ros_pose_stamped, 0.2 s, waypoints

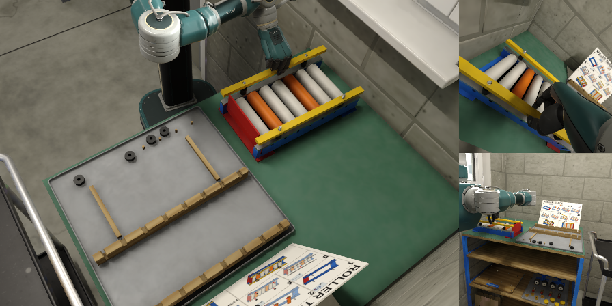R 425 162 104, 1 0 -100, 99 15 1, 7, tips 16 31 124, 16 60 126, 7 45 62, -11 42 56, -22 42 51. Base. Camera 1122 -354 1013, -45 25 -86, 40 91 5
pose: {position: {x: 0.4250, y: 0.1622, z: 0.1041}, orientation: {x: 0.650, y: 0.760, z: 0.003, w: 0.007}}
gripper: {position: 0.0070}
thumb: {thumb_x: 0.0161, thumb_y: 0.0307, thumb_z: 0.1242}
index: {index_x: 0.0158, index_y: 0.0601, index_z: 0.1257}
middle: {middle_x: 0.0066, middle_y: 0.0453, middle_z: 0.0623}
ring: {ring_x: -0.0106, ring_y: 0.0425, ring_z: 0.0561}
little: {little_x: -0.0221, little_y: 0.0420, little_z: 0.0511}
base: {forward: 0.0000, left: 0.0000, turn_left: 0.000}

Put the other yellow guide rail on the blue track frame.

pose: {position: {x: 0.4250, y: 0.1627, z: 0.0940}, orientation: {x: 0.650, y: 0.760, z: 0.003, w: 0.006}}
gripper: {position: 0.0050}
thumb: {thumb_x: 0.0157, thumb_y: 0.0296, thumb_z: 0.1242}
index: {index_x: 0.0158, index_y: 0.0611, index_z: 0.1257}
middle: {middle_x: 0.0065, middle_y: 0.0448, middle_z: 0.0630}
ring: {ring_x: -0.0098, ring_y: 0.0420, ring_z: 0.0565}
little: {little_x: -0.0217, little_y: 0.0419, little_z: 0.0510}
base: {forward: 0.0002, left: -0.0005, turn_left: 0.000}
